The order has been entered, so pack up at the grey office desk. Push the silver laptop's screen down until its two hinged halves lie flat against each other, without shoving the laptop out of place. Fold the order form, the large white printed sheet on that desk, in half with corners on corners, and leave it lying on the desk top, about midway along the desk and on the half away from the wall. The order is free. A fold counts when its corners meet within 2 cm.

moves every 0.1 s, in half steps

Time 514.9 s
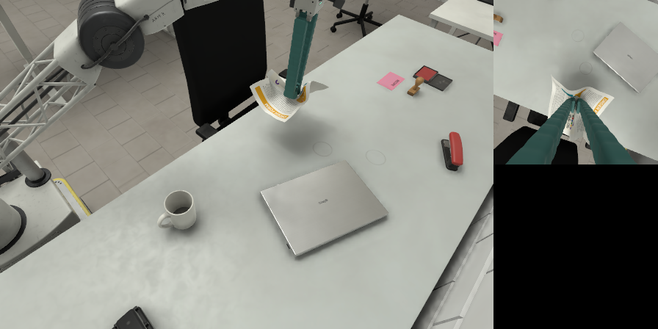C553 R544655448500600500449500414001e428582404

R491480493
hold
hold
hold
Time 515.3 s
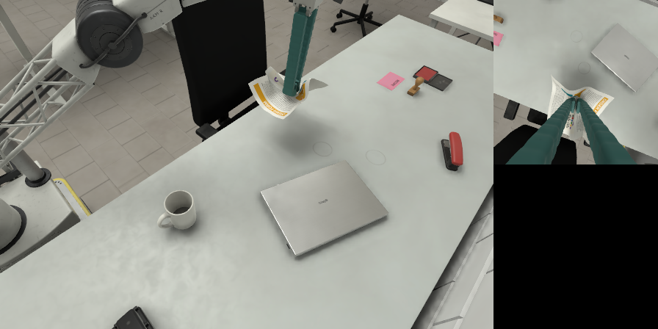C553 R543652447500600500449500414001e428582404

hold
hold
hold
hold
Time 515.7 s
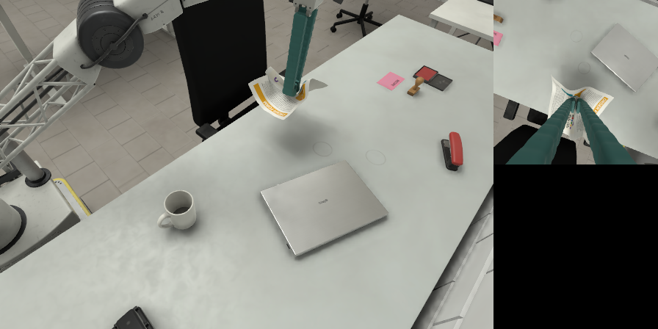C553 R543652447500600500449500414001e428583404

hold
hold
hold
hold
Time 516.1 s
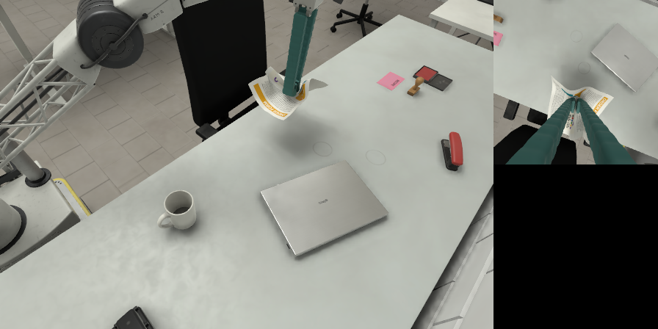C553 R543652447500600500449500414001e428583404

hold
hold
R499500498500500500510
R499500498500500500506
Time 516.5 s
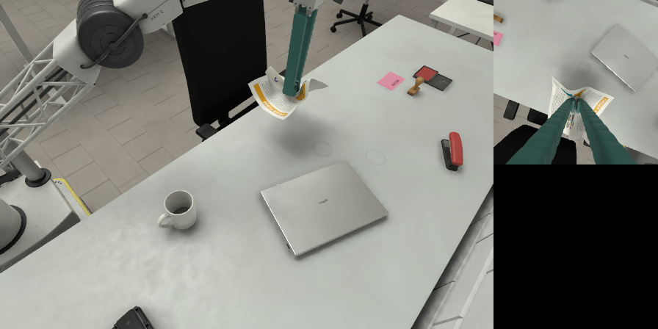C553 R543652447500600500449500414001e428582404

hold
hold
hold
hold
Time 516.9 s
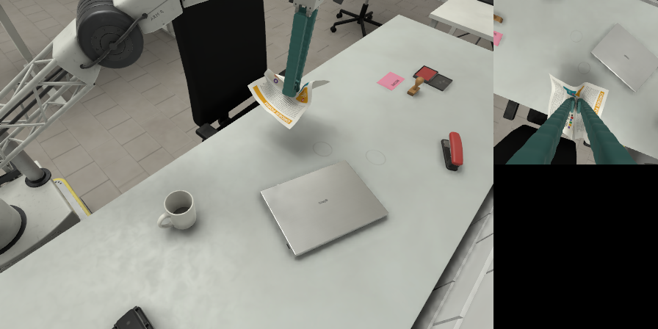C553 R543652447500600500449500414005e428582404

R498508501
R498526501
R500538500
R500540500
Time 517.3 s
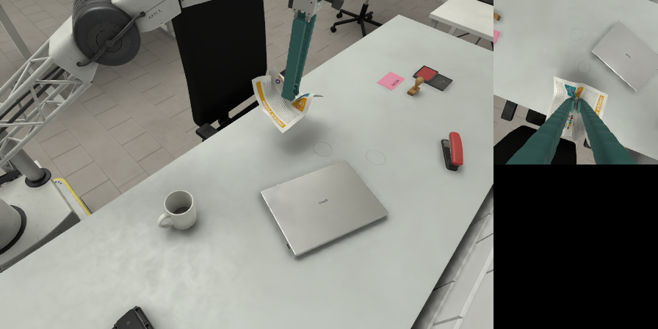C553 R543657447499600499449499414005e427580403

R499530498
hold
R500500500
hold
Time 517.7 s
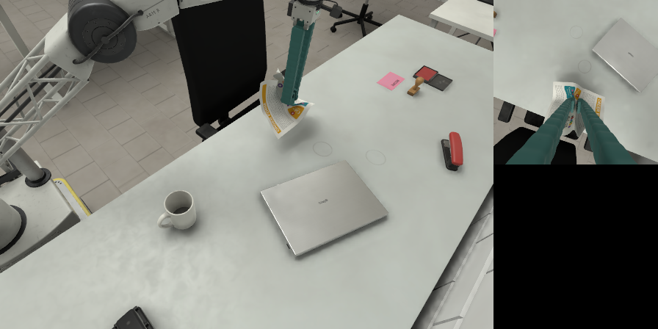C553 R543661447499600500449499414005e425579403

hold
hold
hold
hold
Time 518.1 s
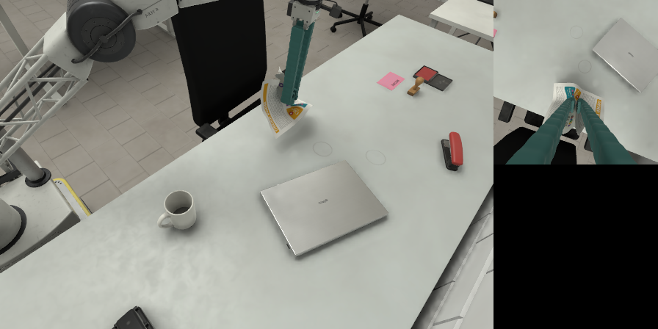C553 R543661447500600500449499414005e425578403

hold
hold
hold
hold
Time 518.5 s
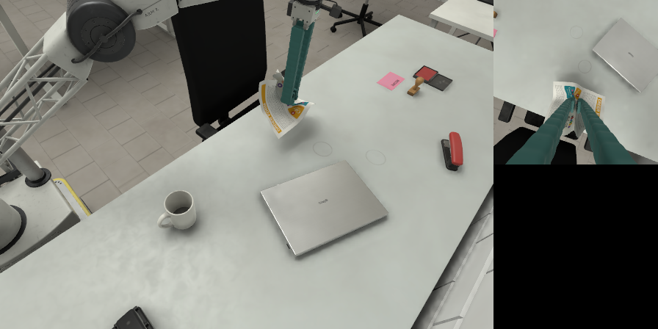C553 R543661447500600500449500414005e425578403

hold
hold
hold
R504496501505506496500
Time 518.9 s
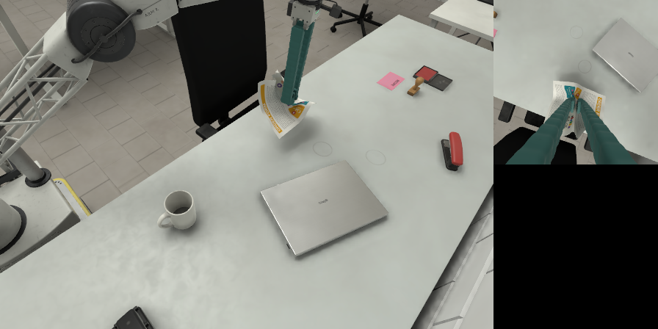C553 R543661447500600500449500414005e425578403

R508492504508514493500
R513484506510522488500
R518486508513528484500
R517482506515530482500
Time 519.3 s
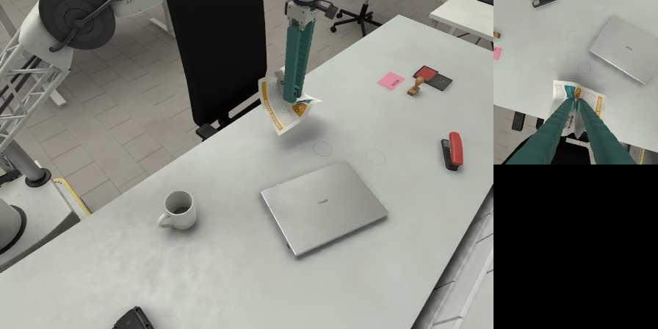C553 R546659448508599507436510424005e419568399

R518482508517530481500
R519484510517530481500
R520484508517530481500
R521484510516530479500
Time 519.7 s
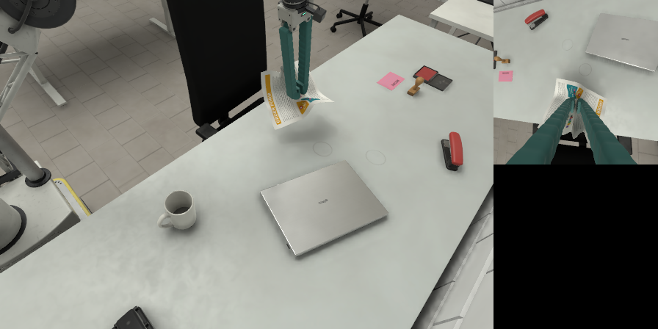C553 R550656450520597513425524439005e407555393

R521484511515528477500
R522486513516526475500
R524488513518524474500
R525488510518520472500
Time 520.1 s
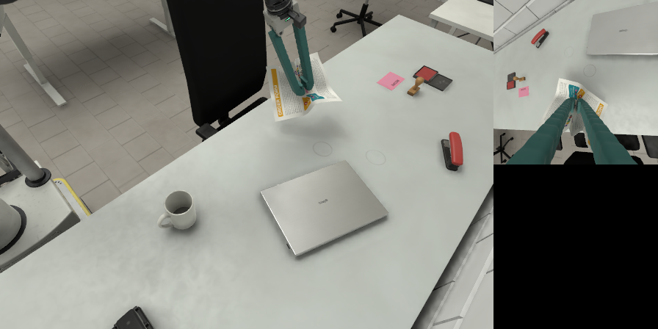C553 R556654453541589519420545460005e394543390

R529492511517516470500
R530494512517512466500
R530496512517508464500
R530496512515504465500
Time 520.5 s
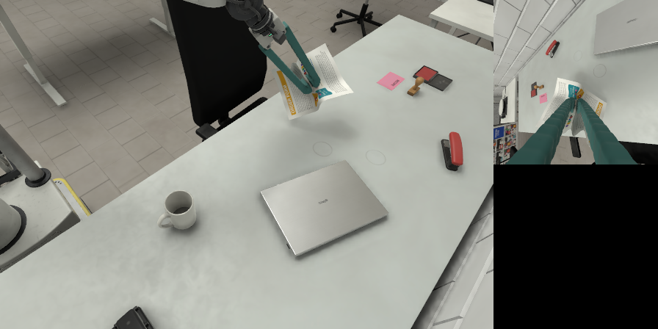C553 R562653456562575525431566472005e383535387

R530498512515502465500
R529502511515502465500
R527502509514502463500
R523506511514502463500
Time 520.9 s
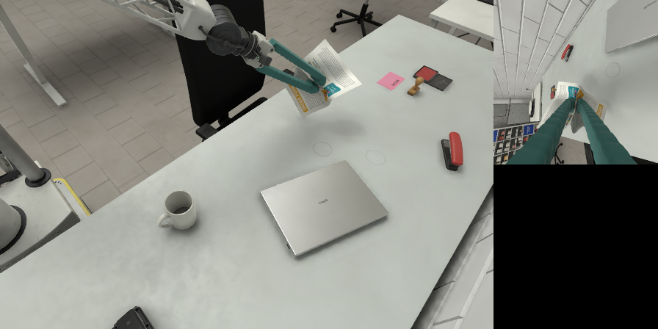C553 R568653458578555530449584481005e380533386

R519508510515500465500
R514512508515500465500
R508518504515500465500
R500526500513500465500
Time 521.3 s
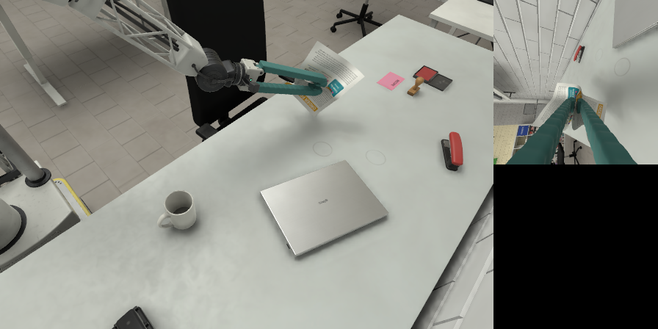C553 R570656459589531534471595490005e386537388

R492524496510500469500
R482528492507500478500
R472530487506500487500
R467532485
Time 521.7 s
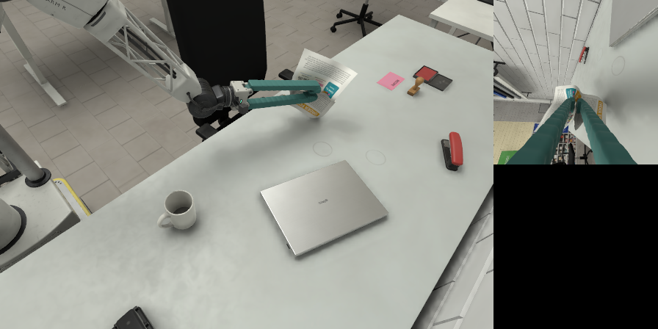C553 R566662457592518535483598494005e393543391

R467530486
R469526486
R472526487
R482514492
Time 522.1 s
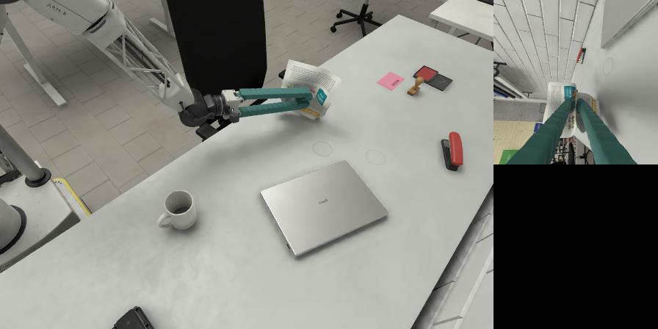C553 R560668454592517535484599495005e394544391

hold
R500500500
hold
hold
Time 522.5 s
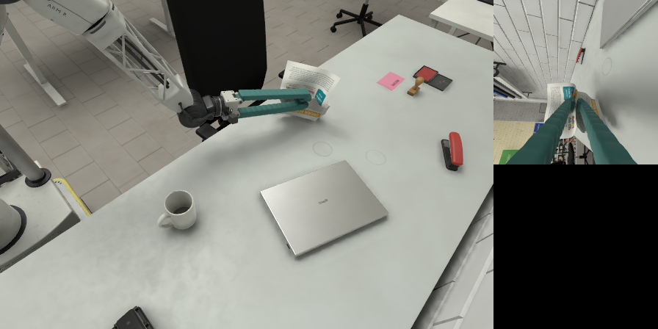C553 R559668454592517535484598494005e394544391

hold
hold
hold
hold
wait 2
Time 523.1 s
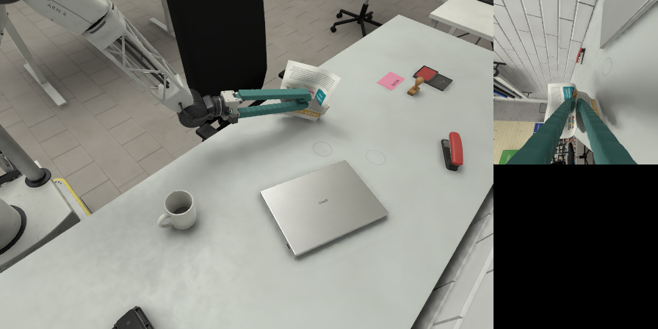C553 R559668454592517535484598494005e394544391

R507482502496500508500
R513464502492500518500
R515448499489500528500
R515450499488500532500
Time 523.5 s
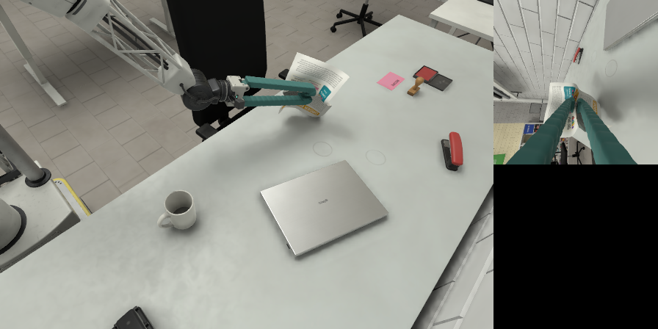C553 R562663455590528534474596490005e387538388

R507456495487500535500
R498470494486500537500
R492482496488498530500
R491492499492498520500
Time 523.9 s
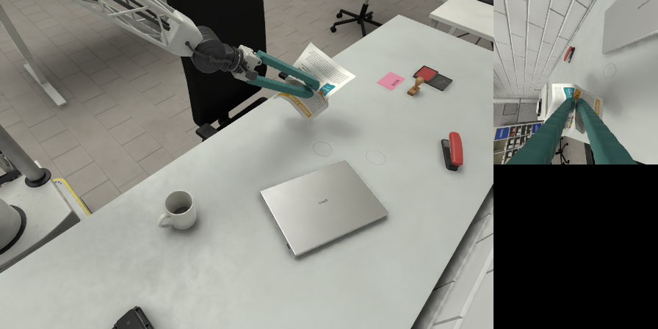C553 R562656454580552531452586481005e377531384

R494500496496500512500
R498498488495502510500
R502496482495504508500
R501496485495502508500
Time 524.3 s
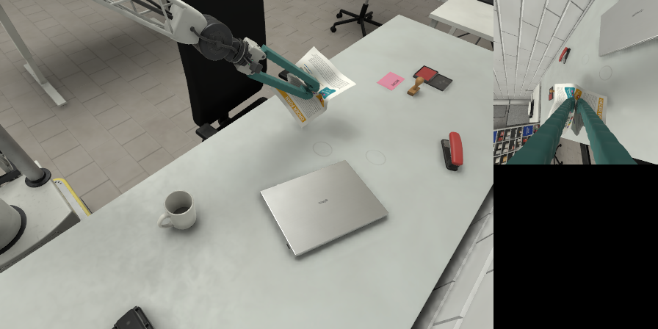C553 R562655452576558528446581479005e376530384

R496496495497500510500
R491496505495496517500
R485498501493496526500
R481500494489496534500
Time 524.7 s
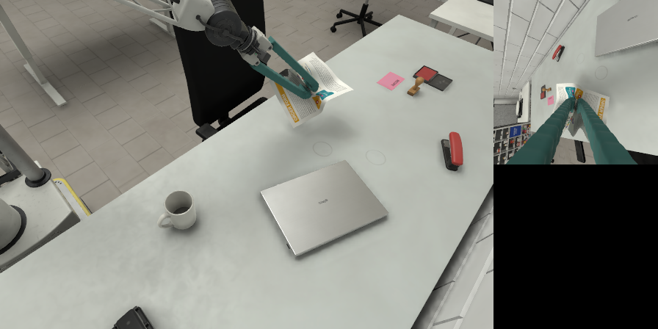C553 R560655452567569526435572475005e377531383

R481500488485496535500
R484506485483496536500
R484510485483494536500
R483512483483492534500
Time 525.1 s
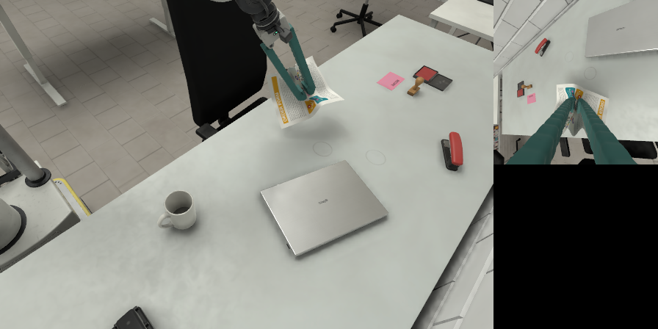C553 R556656449549585520422553467005e386537386

R483516483482488532500
R486520484482486532500
R487528483483484530500
R487530483483482530500
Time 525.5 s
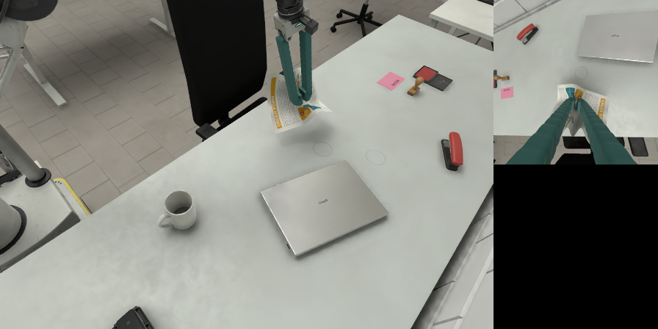C553 R553659446527595513417530454005e403550390

R487532481483480530500
R489538483482480528500
R489540483484480525500
R491542486487482522500
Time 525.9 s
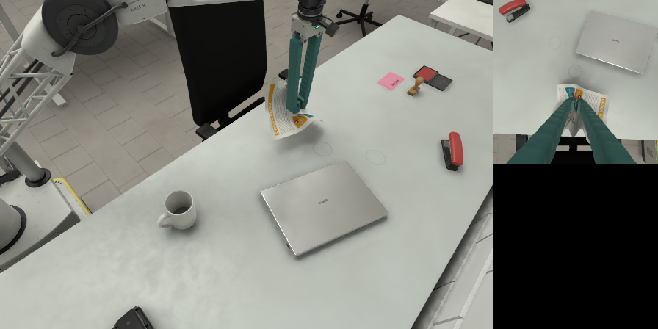C553 R550667442506600504422507438005e421570396

R494544489490486514500
R498544494495488508500
R499542498497490503500
R502544499498492501500
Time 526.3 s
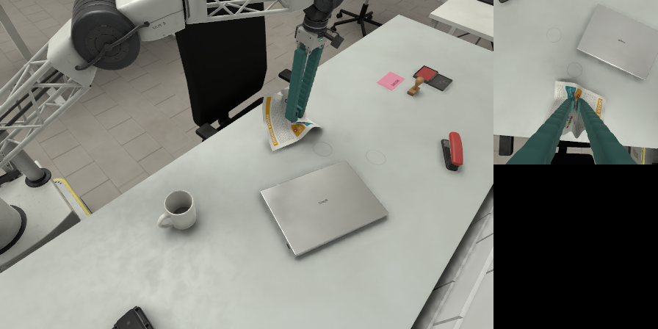C553 R550676441500600500427500432005e428580399

R498538501500494500500
R500530500500494500514
hold
hold
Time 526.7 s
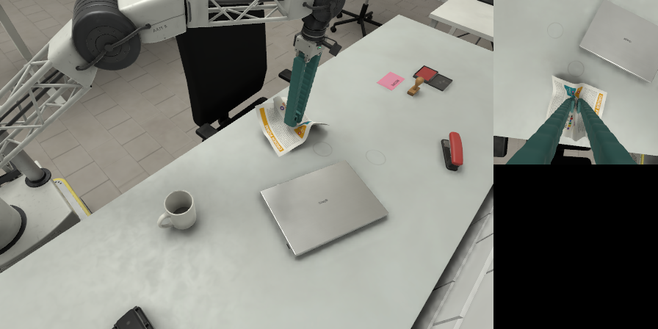C553 R550681441500600500429500429005e428580399

hold
hold
hold
hold
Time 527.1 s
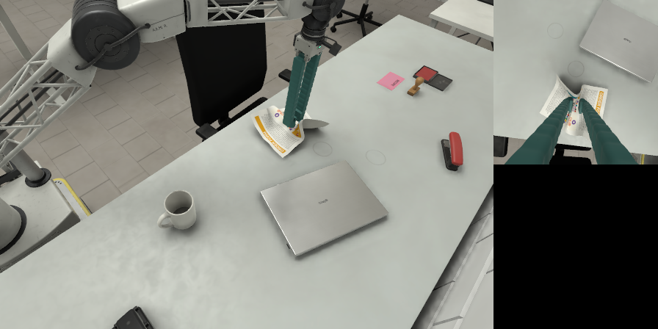C553 R550681441500600500429500429019e428580399

hold
R498500501500500500516
hold
hold
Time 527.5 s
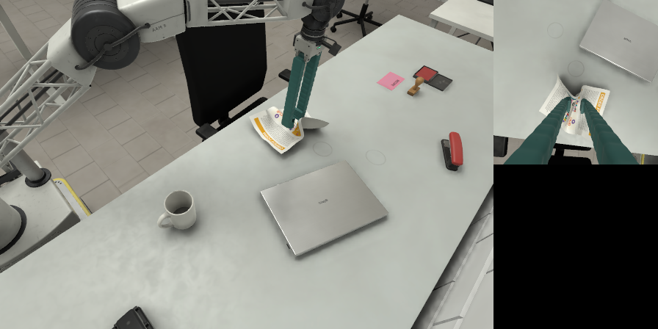C553 R549681441500600500429500429032e428580399

R499498498
R499498498502500499517
R500496500
R500492500500500500530
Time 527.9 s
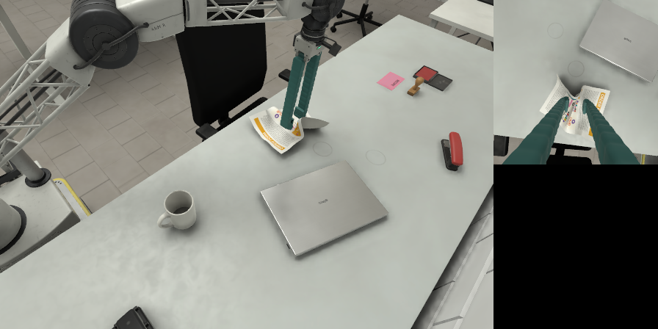C553 R549681441500600501429501429052e428579399

R500488500
R499480498500500500533
R499468498
R499458498500500500525
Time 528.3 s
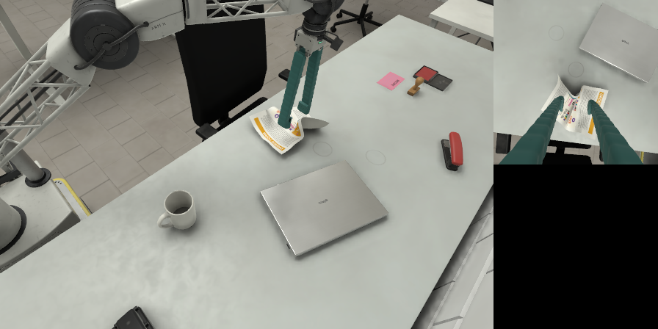C553 R550676441500600501429501429088e428580399

R498448501
R498444501
R499446498
R499460498
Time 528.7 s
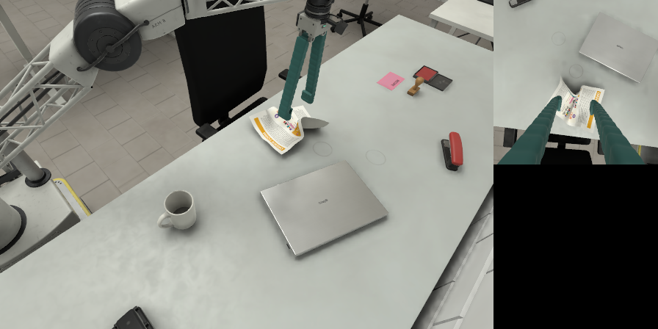C553 R550665441501600501429501429100e429581399

hold
hold
hold
hold
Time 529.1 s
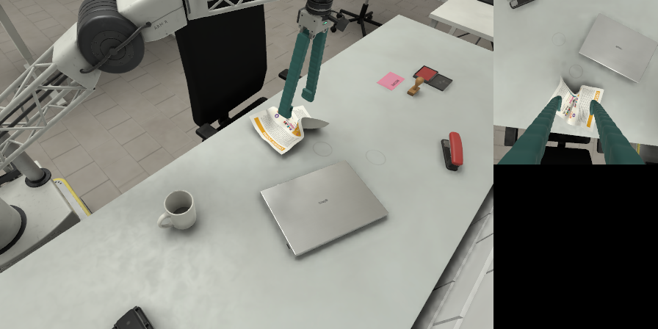C553 R549664441500600500429500429100e430583400

R497508499500510500462
R497520499500520500500
R495530498500528500500
R493538498500532500500
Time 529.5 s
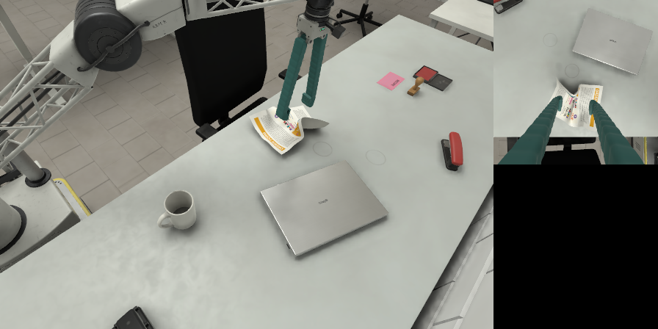C553 R549669441500600500419500441090e429581399

R493540498500530500500
R496538499499524498500
R497534499501514497500
R497530499502506499500
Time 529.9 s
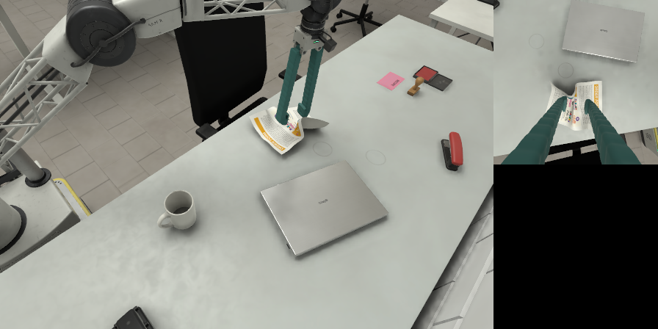C553 R548677441500600500411500454062e426578399

R499528498
R501532502
R500530500
R500532500
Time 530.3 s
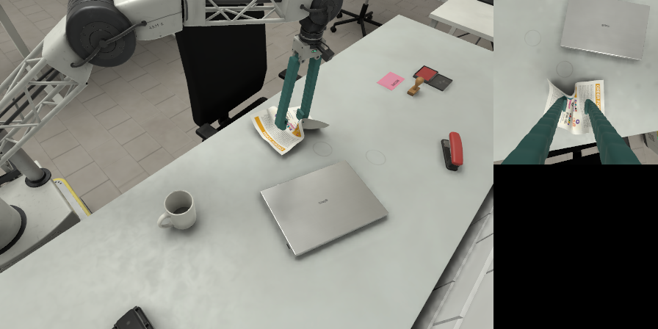C553 R548683441500600501411500454062e427578398

R499530498
R499530498
R500528500
R500524500
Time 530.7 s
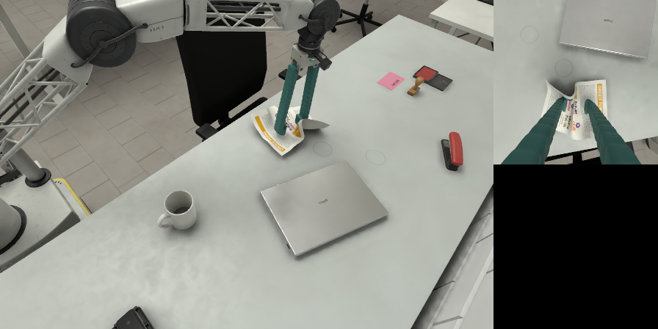C553 R548690441500600501411500454062e427578398

R498514501
hold
hold
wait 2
R499500498
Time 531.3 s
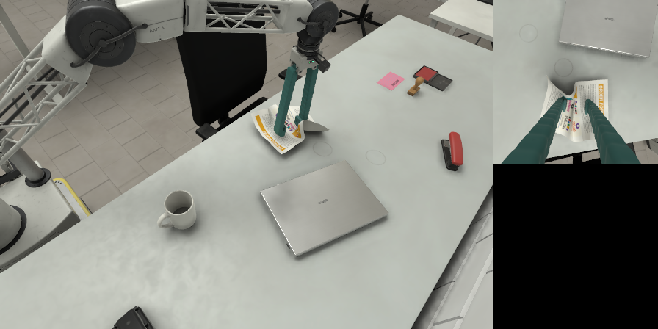C553 R548691441500600501411500454062e426578398

R499502498
R500504500
R500504500
R499506498
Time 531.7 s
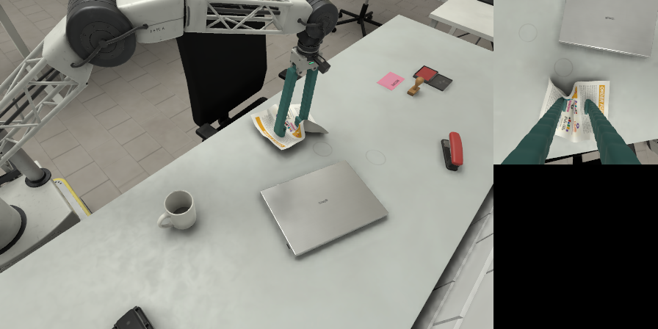C553 R548692441500600501411500454062e427578398

R499504498
R498504501500500500509
R498506501
hold
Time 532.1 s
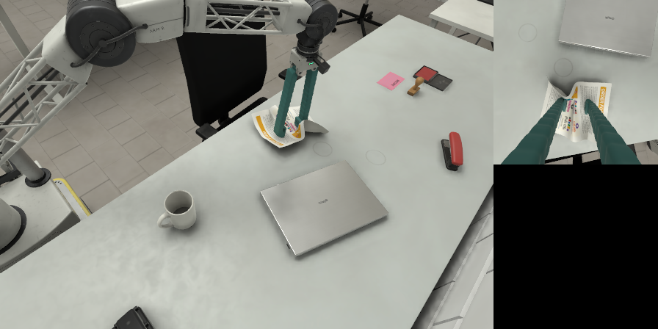C553 R548693441500600501411500454062e427578398

hold
R500504500
hold
R499504498500500500508
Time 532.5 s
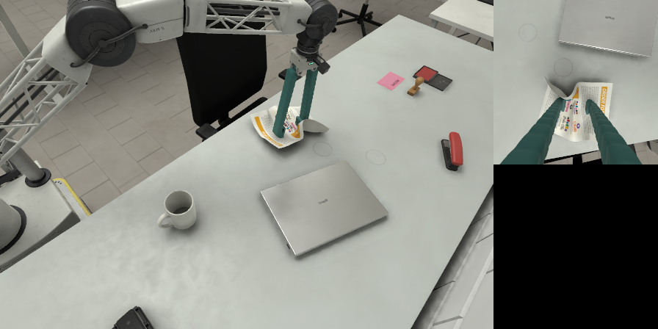C553 R548693441500600501411500454072e427578398

R500506500
hold
R500504500
R500504500500500500509
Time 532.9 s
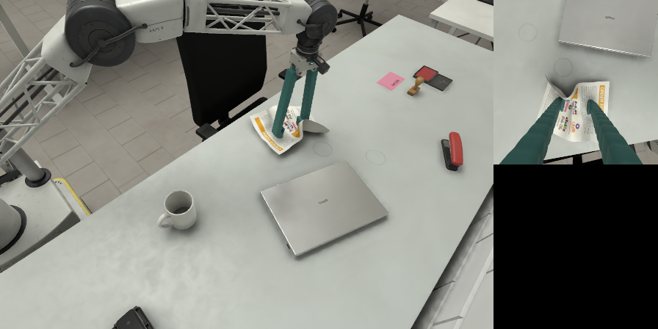C553 R548693441500600501411500454079e426578398

hold
R500506500
hold
R500504500500500500509
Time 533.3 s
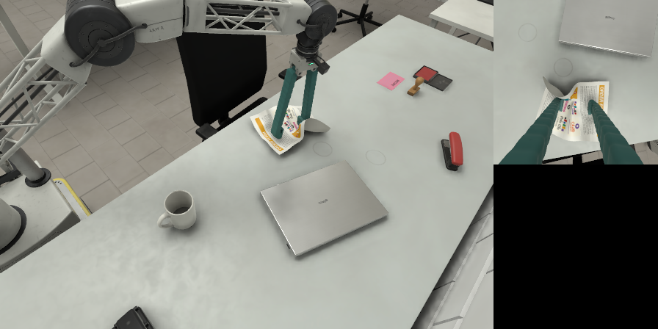C553 R548693441500600501411501454088e426578398

hold
R500506500
hold
R500504500498500501508
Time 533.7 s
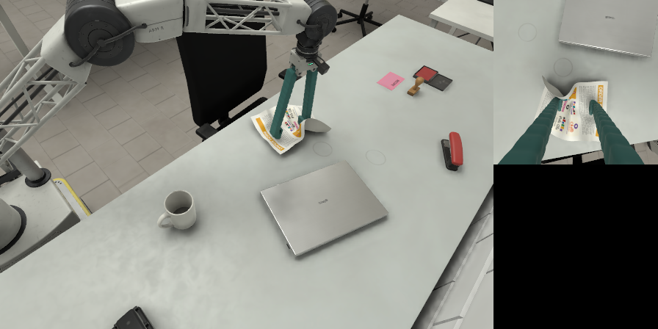C553 R548693441500600501411500454097e426578398

R500506500
hold
hold
R500504500500500500509
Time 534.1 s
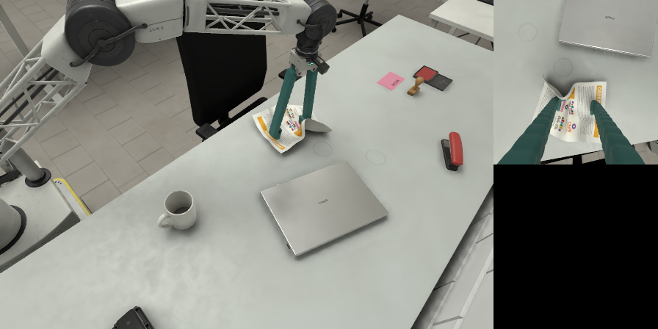C553 R548693441500600500411500454104e426578399

R500506500
hold
hold
R501504502500500500508
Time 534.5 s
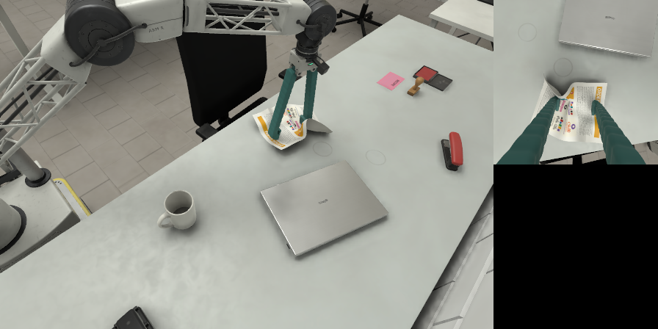C553 R548693440500600500411500454113e426578398

R501506502
R500506500
hold
R500504500500500500509
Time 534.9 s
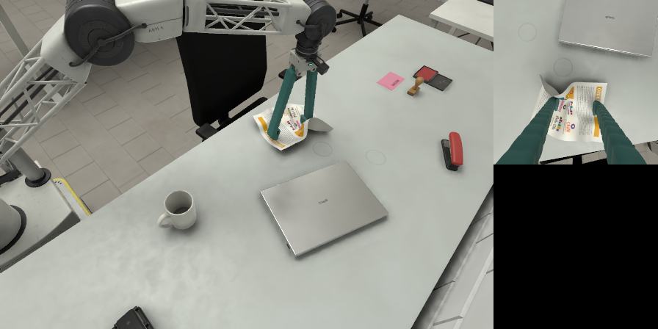C553 R548693441500600500411501454120e426577398

R500506500
hold
hold
hold
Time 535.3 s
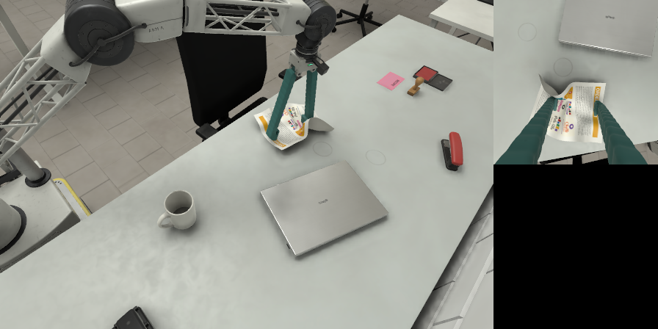C553 R548693441500600500411501454127e426577398

hold
hold
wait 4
R502488499
R502472499500502500490
